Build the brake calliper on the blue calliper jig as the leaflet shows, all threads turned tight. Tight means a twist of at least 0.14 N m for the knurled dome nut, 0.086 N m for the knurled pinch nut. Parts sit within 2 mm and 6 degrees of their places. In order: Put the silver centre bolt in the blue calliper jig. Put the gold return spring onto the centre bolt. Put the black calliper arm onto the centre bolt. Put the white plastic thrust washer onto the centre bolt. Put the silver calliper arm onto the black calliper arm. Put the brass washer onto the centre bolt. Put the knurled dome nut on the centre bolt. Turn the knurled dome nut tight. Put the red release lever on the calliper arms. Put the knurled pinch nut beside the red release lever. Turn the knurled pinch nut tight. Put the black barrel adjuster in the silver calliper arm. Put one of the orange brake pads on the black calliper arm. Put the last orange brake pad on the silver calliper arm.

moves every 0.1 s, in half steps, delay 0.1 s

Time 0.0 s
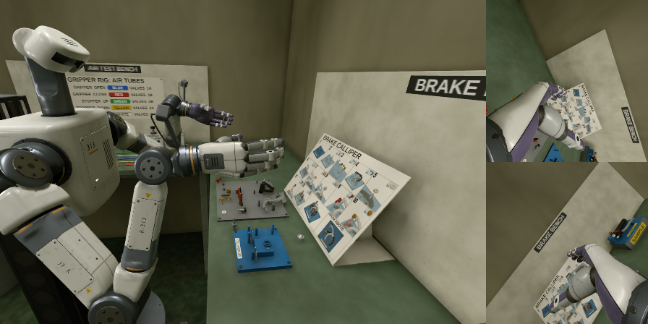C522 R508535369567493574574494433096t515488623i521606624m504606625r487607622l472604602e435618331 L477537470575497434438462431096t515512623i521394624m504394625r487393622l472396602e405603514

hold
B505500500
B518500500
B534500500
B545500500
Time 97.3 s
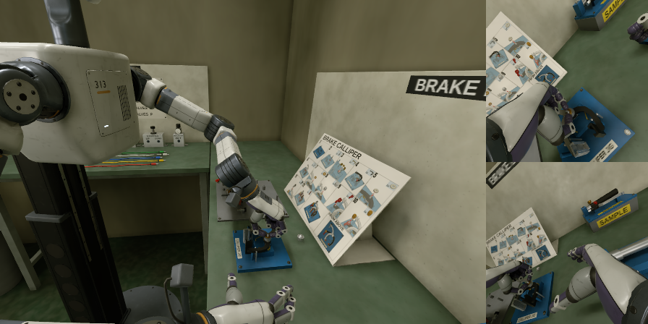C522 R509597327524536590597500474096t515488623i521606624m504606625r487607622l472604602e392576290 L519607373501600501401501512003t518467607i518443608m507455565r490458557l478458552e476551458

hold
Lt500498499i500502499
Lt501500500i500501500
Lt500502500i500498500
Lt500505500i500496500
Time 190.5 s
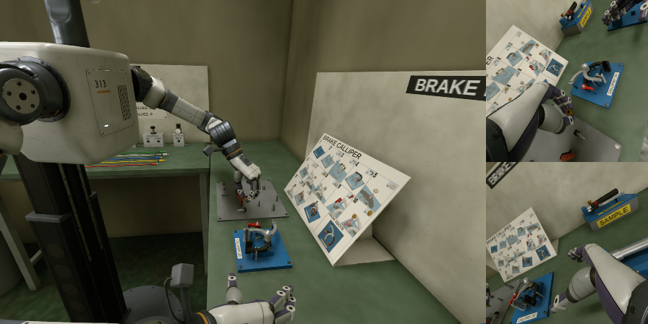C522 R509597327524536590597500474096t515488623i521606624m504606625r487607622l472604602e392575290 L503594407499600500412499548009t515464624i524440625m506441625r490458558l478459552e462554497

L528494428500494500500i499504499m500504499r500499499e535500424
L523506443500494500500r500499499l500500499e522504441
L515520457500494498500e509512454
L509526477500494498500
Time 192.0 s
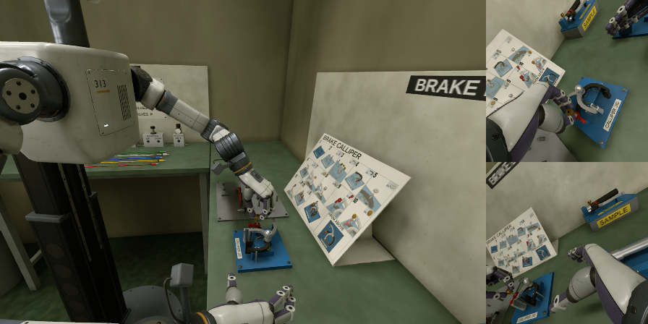C522 R509597327524536590597500474096t515488623i521606624m504606625r487607622l472604602e392575290 L512598387499600501409499541008t515464624i524440625m506441625r490457556l478459551e469558478

L500510500
L498510500
L500508500
L500508500
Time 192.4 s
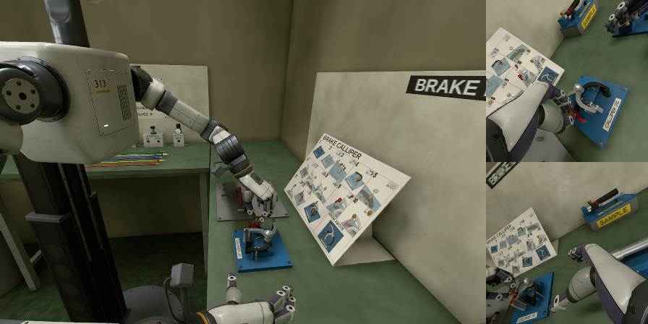C522 R509597327524536590597500474096t515488623i521606624m504606625r487607622l472604602e392575290 L512600387499600501409499541008t515464624i524440625m506441625r490457556l478459551e468558478

hold
hold
hold
L500502500500544500500
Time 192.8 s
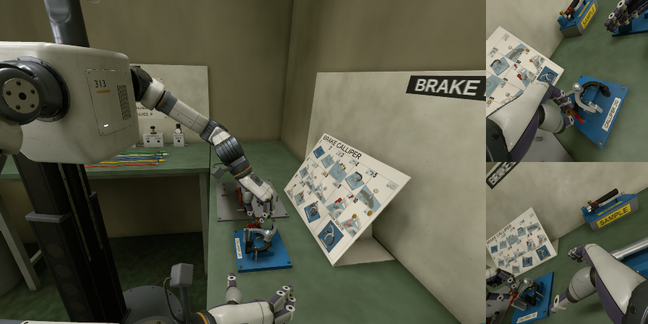C522 R509597327524536590597500474096t515488623i521606624m504606625r487607622l472604602e392575290 L512601387499600501409499541008t516464624i524441625m506441625r490457556l478459551e468559478

L500502500500586500500
L502502502498604502500e519444547
L502502502498596502500e528436528
L504502500498590502500
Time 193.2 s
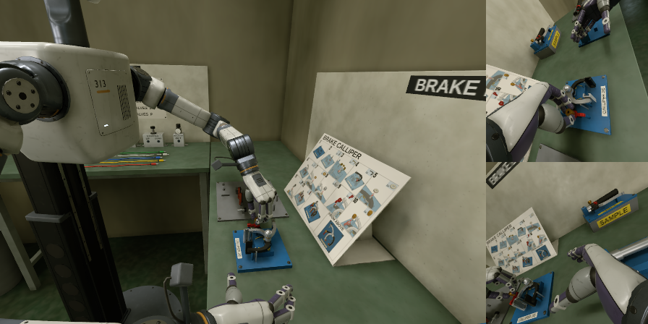C522 R509597327524536590597500474096t515488623i521606624m504606625r487607622l472604602e392575290 L512601387499600501442499581008t516464624i524441625m506442625r490457556l478459551e470552484

L504500500498588500500
L502500500498588500500
L502502500498594500500
L502502498498598502500
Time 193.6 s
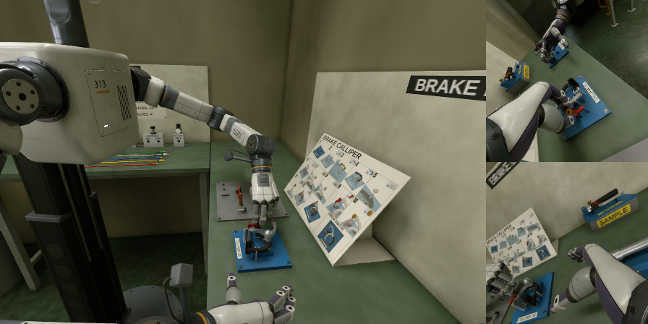C522 R509597327524536590597500474096t515488623i521606624m504606625r487607622l472604602e392575290 L512601387500600501499499600008t516464624i524441625m506442625r490457556l478459551e474545483

L502500498500604502500
L502502498500612502500t498493498e527476389
L500502498500616502500
L500500498500616500500
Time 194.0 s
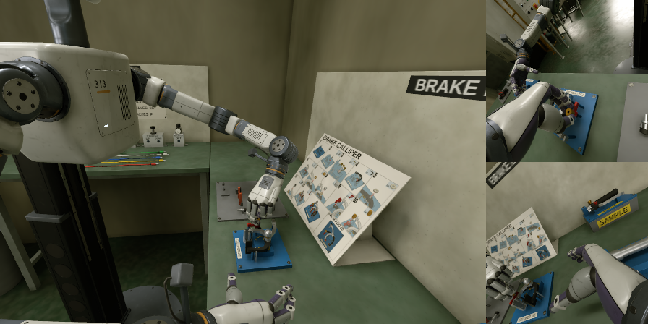C522 R509597327524536590597500474096t515488623i521606624m504606625r487607622l472604602e392575290 L512601387500600500566500575008t516464624i524441625m506442625r490457556l478459551e479543467

L500502498500616500500
L500502498502616500500
L498500498502594500500
L498498498502550500500
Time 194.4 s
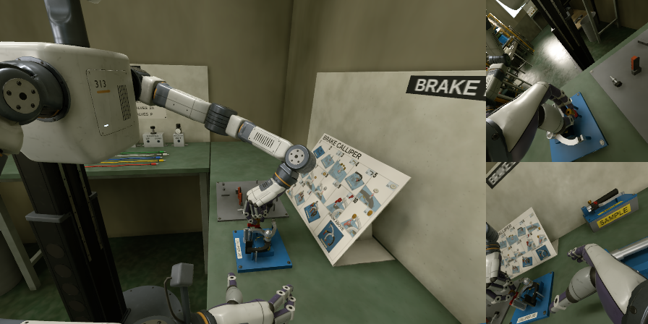C522 R509597327524536590597500474096t515488623i521606624m504606625r487607622l472604602e392575290 L512601387499600499600501506008t516464624i524441625m506442625r490457556l478459551e480537439

hold
hold
hold
Li500502499m500503498
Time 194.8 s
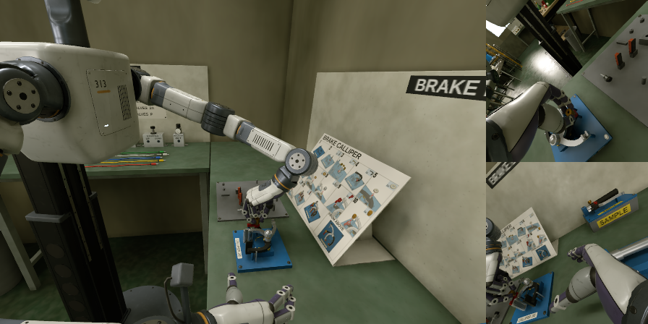C522 R509597327524536590597500474096t515488623i521606624m504606625r487607622l472604602e392575290 L512601387499600499600501493008t515464624i524441625m506442625r490457556l478459551e478535431

Lt500497499i500501500m500501499
Lt500501500i500499500m500499500
Lt500503500i500498500m500498500
Lt500504500i500496500m500496500
hold
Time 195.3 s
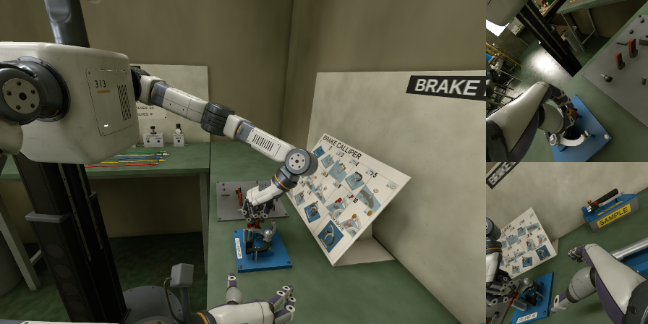C522 R509597327524536590597500474096t515488623i521606624m504606625r487607622l472604602e392575290 L512601387499600500600501493010t516465624i524440625m506441625r490457556l478459551e478535431

Li500498500
Lt500502500m500498500r500502503l500501501
Lr500501503l501502505
L500502500500472500500r500502507l501501504e510500531
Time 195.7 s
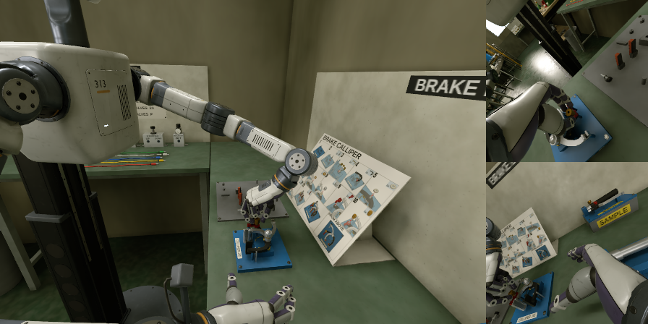C522 R509597327524536590597500474096t515488623i521606624m504606625r487607622l472604602e392575290 L512601387499600500600501493017t516469624i524436625m506437625r490458557l478459551e478535431

L502502502500430500500i500499500
L504500506502398500500r500500504l500500502
L502500506500386500500r500500502
L500498504500382500500r500500502l500500502e495532648
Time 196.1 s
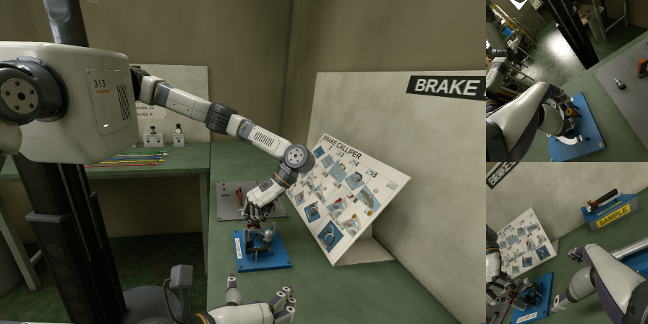C522 R509597327524536590597500474096t515488623i521606624m504606625r487607622l472604602e392575290 L512601387500600501595500531019t515470624i524436625m506436625r490459563l478460556e481537444

L498498502498382500500
L498498500498386500500l500500502
L498498500498392500500r500500501e478506607
L498498502498398500500l501500501
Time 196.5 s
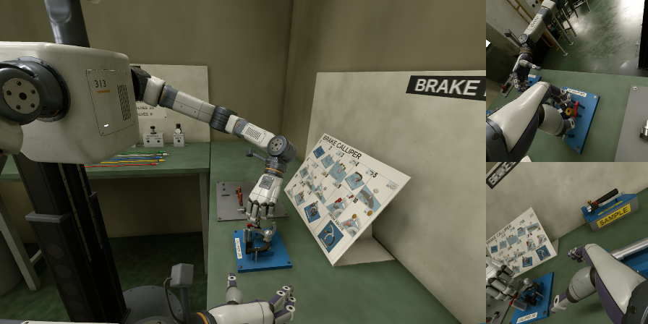C522 R509597327524536590597500474096t515488623i521606624m504606625r487607622l472604602e392575290 L512601387500600501544499590019t515470624i524435625m506436625r490459565l478460558e478543471

L498498502498402500500
L496498498498408498500l501501501e473524545
L496498496500410498500e459566520
L496502498500404500500e448596495
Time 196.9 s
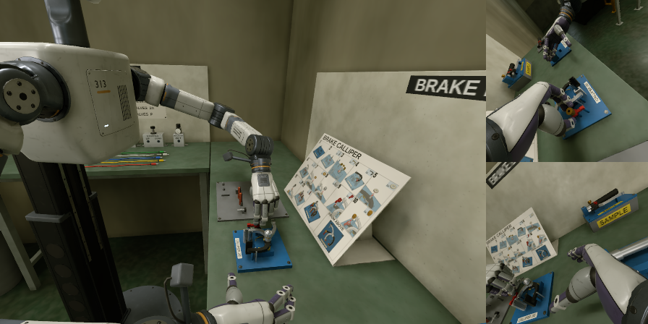C522 R509597327524536590597500474096t515488623i521606624m504606625r487607622l472604602e392575290 L512601388499600501479499598019t515470624i524435625m506436625r490459566l479460559e475543485

L500502500500396500500
L500502500500388500500
L502498498502386498500
L500500496502384498500
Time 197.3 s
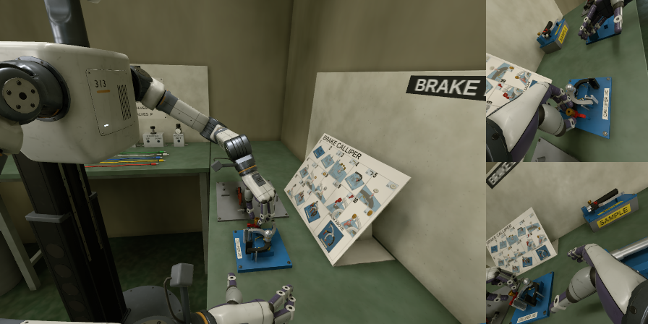C522 R509597327524536590597500474096t515488623i521606624m504606625r487607622l472604602e392575290 L512601387499600500421499561019t515470624i524435625m506436625r490459566l479461560e466559481

L500500496502384498500t500496500i500505500m500504500
L498502498502384500500
L496502498504404500500i500505500m500504500
L496502500504444500500t500501500i500505500m500504500
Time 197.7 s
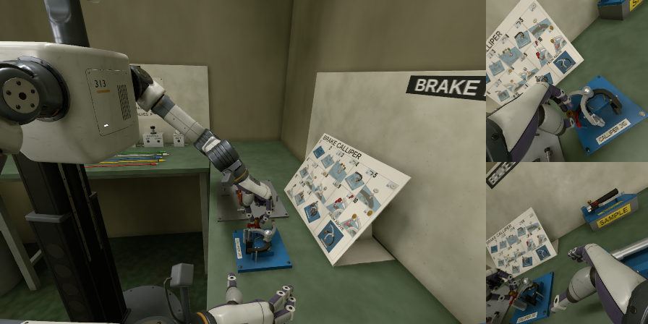C522 R509597327524536590597500474096t515488623i521606624m504606625r487607622l472604602e392575290 L512601387500600499401500487014t515468624i524439625m506438625r490459566l479461560e463568463

L498502500504500500500t500502500i500501500m500504500e506496498
L502502504502560502500t500498500m501500500e514484561
L502502504502598502500t500493498i499502499m500501499r500500498l500499499
L500500504500614502500t501488497i499504498m500502498r500500497l501500497
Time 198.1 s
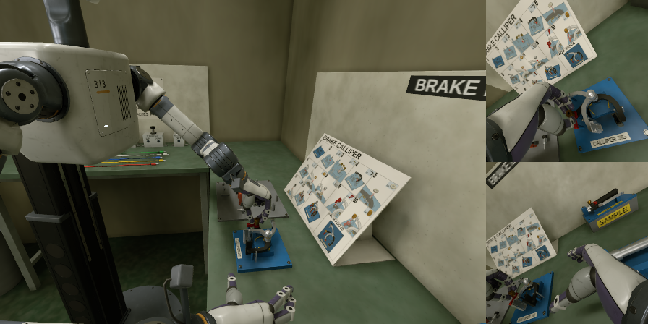C522 R509597327524536590597500474096t515488623i521606624m504606625r487607622l472604602e392575290 L512601387500600500402500480012t515469624i524441625m506442625r490459566l479461560e463568460

L498500502500616502500i499506498m500503498e512458599
L500500502498616502500m500503498r500500497l501500497
L502500502498614500500t500492498m500504499r500500497
L502500502496608500500l500500498
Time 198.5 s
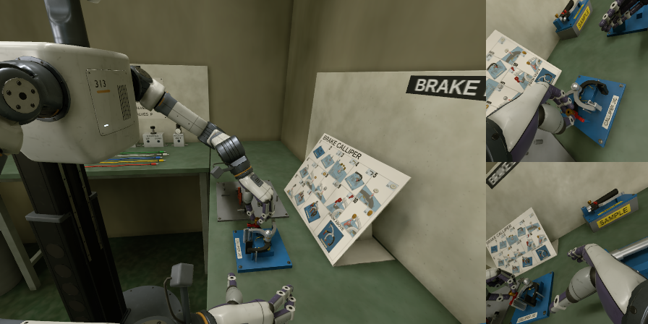C522 R509597327524536590597500474096t515488623i521606624m504606625r487607622l472604602e392575290 L512601387499600502416498554008t516465624i524442625m506441624r490460563l479461557e466560479

L502498502498600502500i498506498r500500497l500500498
L502500502498596502500m500504498l500500498e532450500
L504500500498594502500
L504500500498596502500t499492497r500499497l500499498
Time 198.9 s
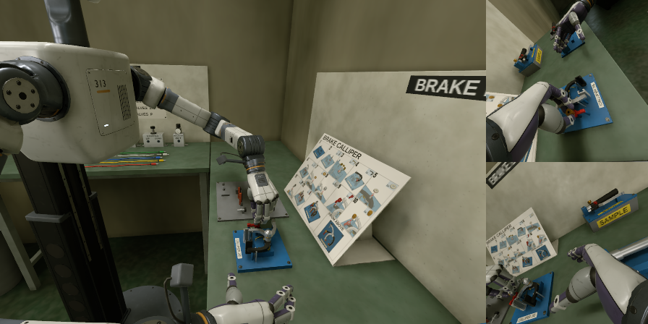C522 R509597327524536590597500474096t515488623i521606624m504606625r487607622l472604602e392575290 L512601387500600501471499596008t516464624i524441625m506441625r490460560l479461554e471551484

L502500500498602502500
L502500500498606502500
L500500498500612502500e532470394
L500500498500614500500t500493498r499499499l500499499
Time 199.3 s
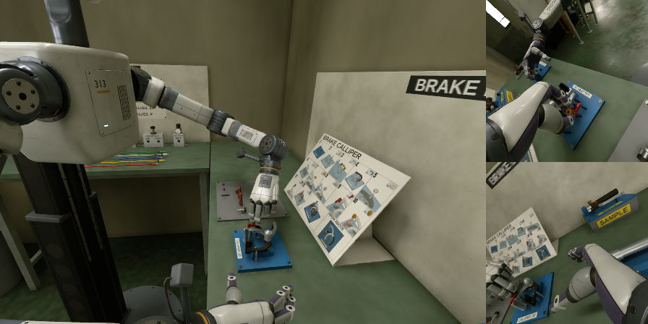C522 R509597327524536590597500474096t515488623i521606624m504606625r487607622l472604602e392575290 L512601387500600500538500592008t515464624i524441625m506441624r490459557l479460552e476547472

L500498498500616500500
L500500498500616502500e507450356
L500500498500616500500
L500498498500600500500r500499499l500499500
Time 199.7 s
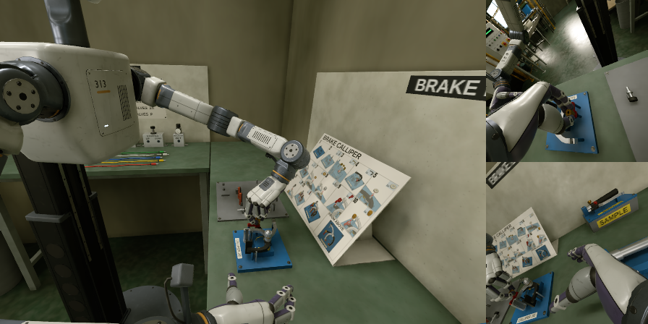C522 R509597327524536590597500474096t515488623i521606624m504606625r487607622l472604602e392575290 L512601387500600500588500547008t515465624i523442625m506441624r490458556l478459551e480539447

L500498498502560500500
hold
hold
hold
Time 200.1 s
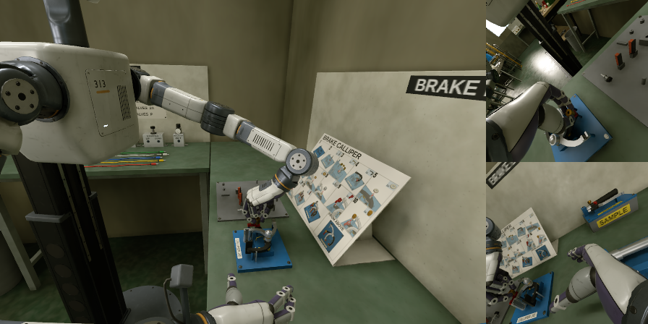C522 R509597327524536590597500474096t515488623i521606624m504606625r487607622l472604602e392575290 L512601387499600500600501493008t515465624i523442625m506442624r490457556l478458551e478534430

hold
Lt499495499i500503499m500502500
Lt500497499i500502499m500501500
Lt500499500i500501500m500501500
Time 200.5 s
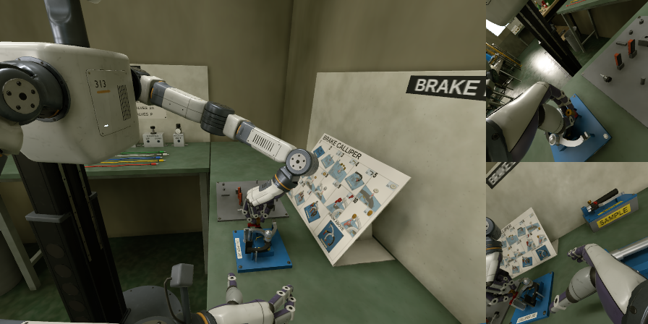C522 R509597327524536590597500474096t515488623i521606624m504606625r487607622l472604602e392575290 L513601387499600501600501493008t515465624i524442625m506442624r490457556l478458551e478534430

Lt500501500i499498500m500498500
Lt500504500i500496500m500496500
Li500497500
Lt500502500
